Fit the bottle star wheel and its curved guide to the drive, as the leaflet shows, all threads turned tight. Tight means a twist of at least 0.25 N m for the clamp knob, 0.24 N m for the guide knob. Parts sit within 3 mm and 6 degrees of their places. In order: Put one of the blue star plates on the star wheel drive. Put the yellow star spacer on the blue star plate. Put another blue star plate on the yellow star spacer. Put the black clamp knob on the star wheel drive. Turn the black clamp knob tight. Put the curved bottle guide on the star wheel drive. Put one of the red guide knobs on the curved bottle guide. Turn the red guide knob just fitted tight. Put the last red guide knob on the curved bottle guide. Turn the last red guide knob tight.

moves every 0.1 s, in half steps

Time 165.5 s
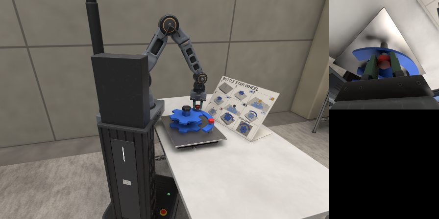C525 R551622515499600500593501463030e504502510

R499504501500618500500
R499504501500608500500
R499504501500590500510
R499504501500558500509
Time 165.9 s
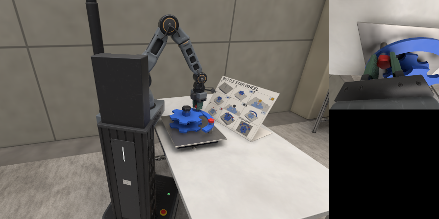C525 R551622515499600500541500409030e504502510

R499504501499526501500
hold
hold
R500504500500500500500
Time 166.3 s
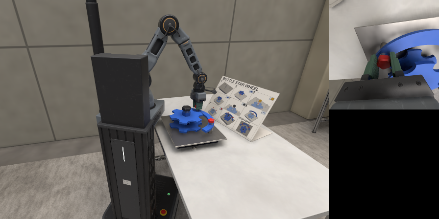C525 R551622515499600500530500405033e504502510

R500504500
hold
hold
hold
R501500501500468500500
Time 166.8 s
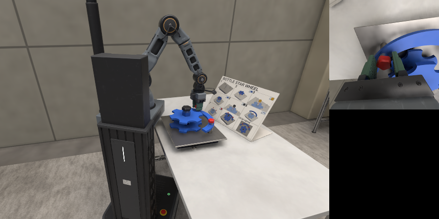C525 R551623515499600500530500405039e505502510

R500500500500432500500
R500500500500406500500
R501498499500394500500
R501498499500388500500
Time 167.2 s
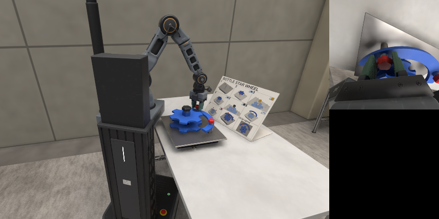C525 R551623515499600500580500440039e505502510

R500500500500386500500
R500500500500386500500
R501500501500386500500
R501500501499386501500
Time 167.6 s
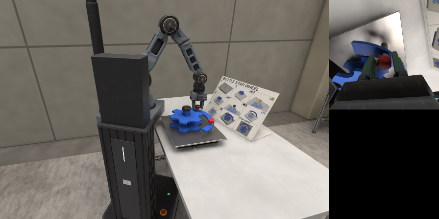C525 R551622515500600500600500510039e505502510

R500500500499386501500
R500500500501386501500
R500500500501386501500
R500500500500386500500
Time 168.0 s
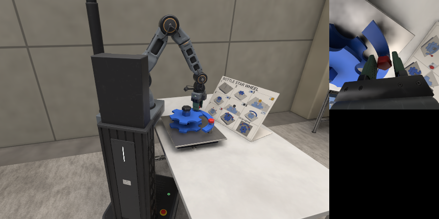C525 R551622515499600500550501587039e505502510

R501500501500386500500
R500500500500386500500
R500500500500386500500
R500500500500386500500
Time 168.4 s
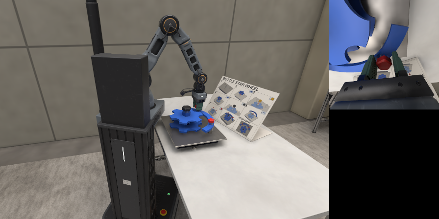C525 R551622515499600500468500595039e505502510

R500500500500386500500
R500500500500386500500
R500500500500386500500
R499498501500386500500
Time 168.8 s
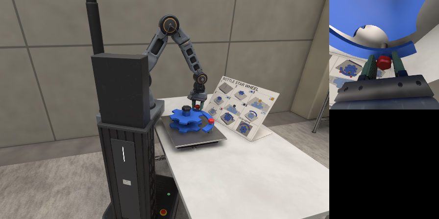C525 R551622516499600500413499549039e505502510

R500498500500386500500
R500500500500386500500
R500500500500386500500
R500500500500386500500
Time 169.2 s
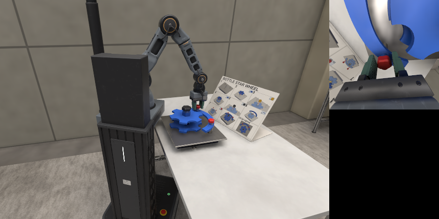C525 R551622516499600500409499458039e505502510

R500500500500388500500
R500500500500400500500
R500500500500418500484
R500500500500452500500
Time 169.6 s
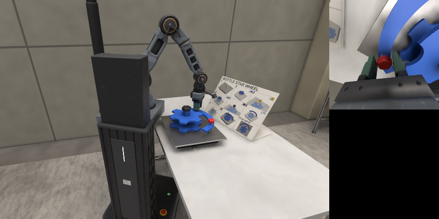C525 R551622516499600500455499410039e505502510

hold
hold
hold
hold
hold
R500500500500500500490
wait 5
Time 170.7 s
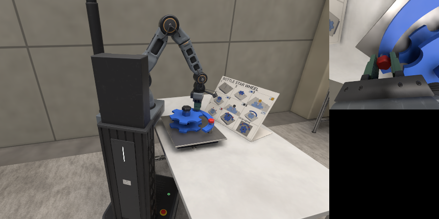C525 R551622515499600500468499405030e505502510

R500500500500534500500
R500500500500572500500
R500500500500596500500
R500500500500606500500
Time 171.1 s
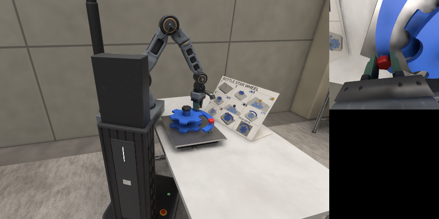C525 R551622515499600500438499421030e505502510

R500500500499612499500
R500500500500612500500
R500500500500612500500
R500500500500614500500
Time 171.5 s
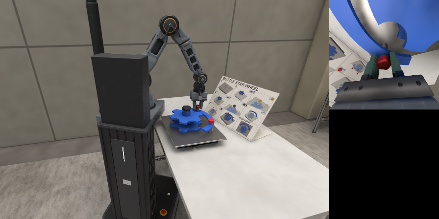C525 R551622515499600500400499492030e505502510

R500500500500614500500
R500500500500612500500
R500500500500612500500
R500500500500614500500
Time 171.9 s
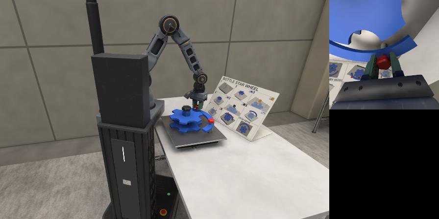C525 R551622515499600500434500575030e505502510

R500500500500614500500
R500500500500612500500
R500500500500612500500
R500500500500612500500
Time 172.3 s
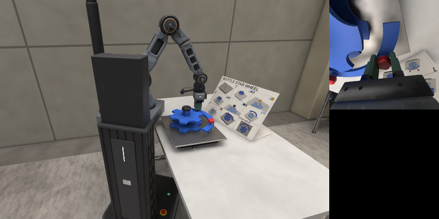C525 R551622515499600500501500600030e505502510

R500500500500614500500
R499500501500614500500
R499500501500614500500
R499500501500612500500
